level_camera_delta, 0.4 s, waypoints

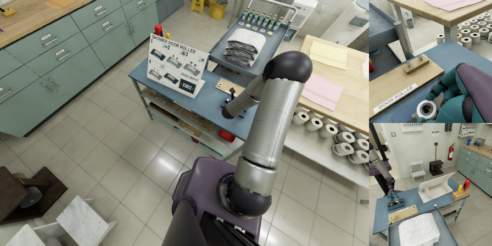R 328 730 517, -6 72 69, 100 0 9, 16, tips 15 24 124, 15 66 126, 7 44 68, -10 42 60, -22 40 55. Base. Camera 1580, 0 90 44, 100 0 0

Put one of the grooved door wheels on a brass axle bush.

R503511505500500500485t500506499i501493499m500500500r500500500l501501499
